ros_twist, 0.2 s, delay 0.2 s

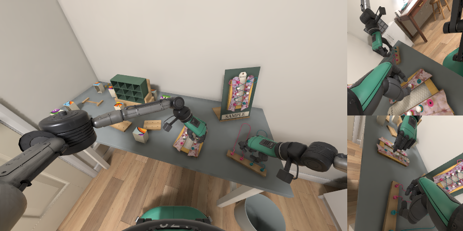R 350 -327 49, 9 -7 -99, 82 57 3, 7, tips 17 31 107, 18 63 107, 6 43 74, -10 40 66, -21 39 59. L 424 -108 49, 6 -9 -99, 48 87 -5, 7, tips 15 -31 124, 15 -62 126, 6 -43 74, -10 -40 66, -22 -39 59. Base. Head 0 41. Camera 121 0 537, 69 0 -72, 0 -100 0

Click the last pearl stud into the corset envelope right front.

right_twist: {linear: {x: 0.000, y: 0.000, z: 0.000}, angular: {x: 0.00, y: 0.00, z: 0.00}}
right_gripper: {position: 0.007}
right_thumb: {thumb_x: 0.000, thumb_y: 0.000, thumb_z: 0.000}
right_index: {index_x: 0.000, index_y: 0.000, index_z: 0.000}
right_middle: {middle_x: 0.000, middle_y: 0.000, middle_z: 0.000}
right_ring: {ring_x: 0.000, ring_y: 0.000, ring_z: 0.000}
right_little: {little_x: 0.000, little_y: 0.000, little_z: 0.000}
left_twist: {linear: {x: -0.002, y: 0.000, z: -0.008}, angular: {x: 0.00, y: 0.00, z: 0.00}}
left_gripper: {position: 0.000}
left_thumb: {thumb_x: 0.003, thumb_y: -0.018, thumb_z: 0.000}
left_index: {index_x: 0.005, index_y: 0.021, index_z: 0.001}
left_middle: {middle_x: 0.000, middle_y: 0.000, middle_z: 0.000}
left_ring: {ring_x: 0.000, ring_y: 0.000, ring_z: 0.000}
left_little: {little_x: 0.000, little_y: 0.000, little_z: 0.000}
cmd_vel: {linear: {x: 0.000, y: 0.000}, angular: {z: 0.00}}
head: {pan: 0.00, tilt: 0.00}
